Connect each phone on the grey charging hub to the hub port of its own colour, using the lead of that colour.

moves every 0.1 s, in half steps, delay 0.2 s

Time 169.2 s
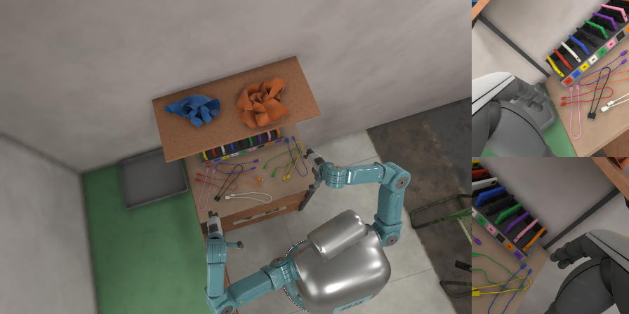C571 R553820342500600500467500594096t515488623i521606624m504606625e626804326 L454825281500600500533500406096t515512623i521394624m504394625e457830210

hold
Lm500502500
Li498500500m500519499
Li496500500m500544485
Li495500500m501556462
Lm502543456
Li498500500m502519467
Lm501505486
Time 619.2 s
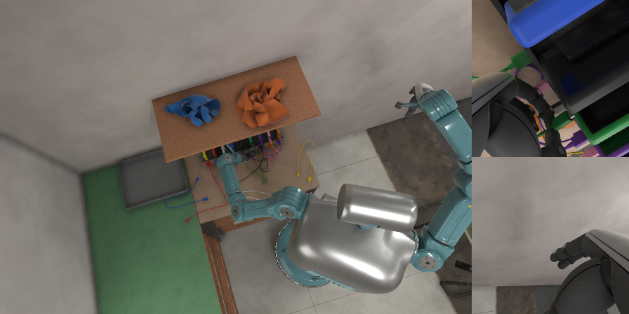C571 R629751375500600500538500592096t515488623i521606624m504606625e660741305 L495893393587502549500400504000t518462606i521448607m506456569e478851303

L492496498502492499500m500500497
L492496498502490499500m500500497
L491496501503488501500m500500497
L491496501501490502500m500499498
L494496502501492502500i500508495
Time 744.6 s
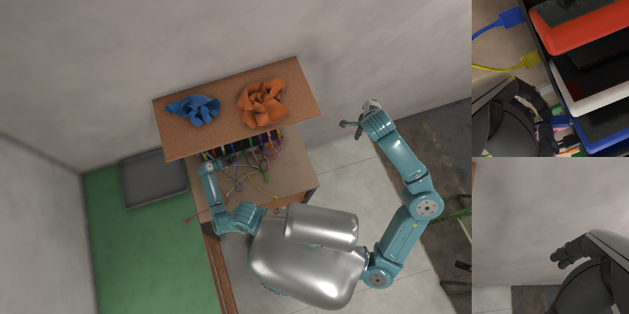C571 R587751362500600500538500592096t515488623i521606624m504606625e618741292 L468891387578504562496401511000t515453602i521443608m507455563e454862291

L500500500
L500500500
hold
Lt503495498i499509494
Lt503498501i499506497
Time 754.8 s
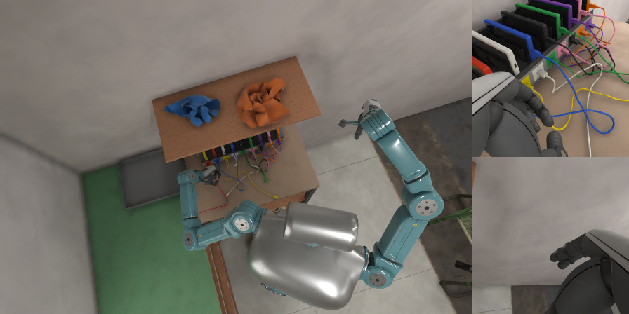C571 R587751362500600500538500592096t515488623i521606624m504606625e618741292 L445886347540584464464478409002t518465607i519440608m506456574e427840273

L514508488512566489500
L514508488512566489500
L514508488511566488500
L515508487510566486500
L517510489506568487500
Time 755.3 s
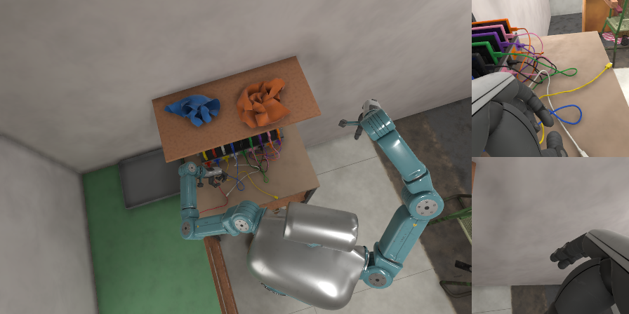C571 R587751362500600500538500592096t515488623i521606624m504606625e618741292 L448888344525586455421491439002t518465607i519440608m506456574e425839282

L521516496503568491500e491482569
L526520502501566494500e494478577
L528522505502566499500e499476580
L529524507502568499500e507480582
L528524505500568500500e516486581
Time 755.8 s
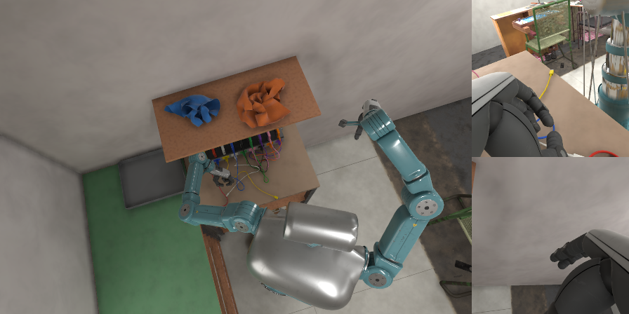C571 R587751362500600500538500592096t515488623i521606624m504606625e618741292 L452892342503586450400501495002t518465607i519440608m506456574e423836298

L529526504500566500500e525496573
L524530500500560500500e527500559
L516536494500548500500e525506541
L505538489500532500500e519510518
L497536485
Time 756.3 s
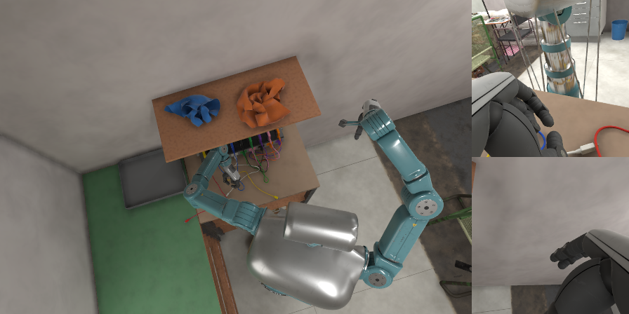C571 R587751362500600500538500592096t515488623i521606624m504606625e618741292 L458899344475587457414501551002t518465607i519440608m506456574e427833318

L494526487
hold
hold
hold
L494510494
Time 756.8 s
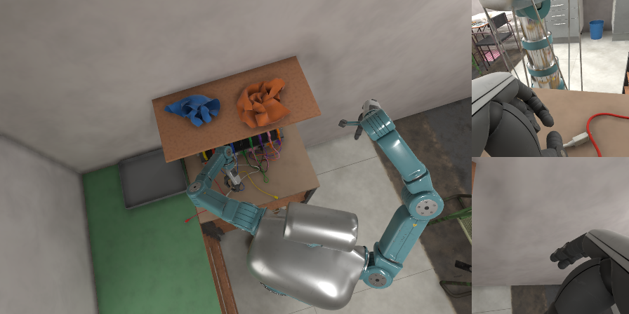C571 R587751362500600500538500592096t515488623i521606624m504606625e618741292 L457905341471587460420501559002t518465607i519440608m506456574e430835320

L488522486
L483532478
L482536476500502500500
L484534480
L488526486
L491520489
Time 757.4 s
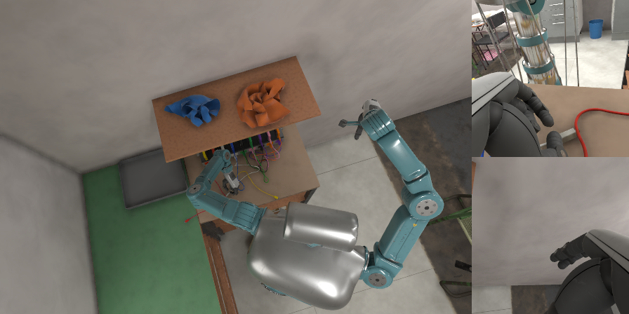C571 R587751362500600500538500592096t515488623i521606624m504606625e618741292 L454911337471587459420501560002t518465607i519440608m506456574e430836318

L494514492t500497500i500503500
L498510497t500495500i500505500
Li500505500
Lt500502500i500501500
L500504500t500499498i501503498m500500499
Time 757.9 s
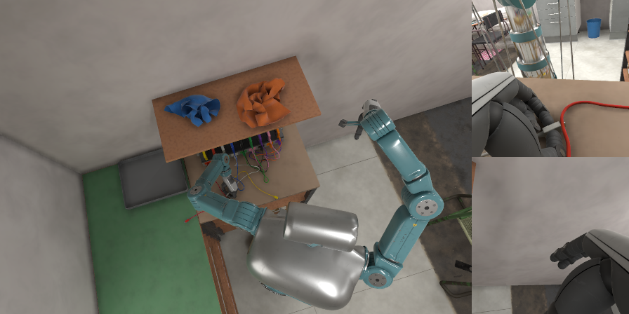C571 R587751362500600500538500592096t515488623i521606624m504606625e618741292 L452916335470587460420501560000t518463607i518443608m506456574e430838317

Lt500496496i501506496m500500497
L500504500t500492495i501507495
Lt500493496i501507496m500500497
Lt500492497m500500497
Lm500500497
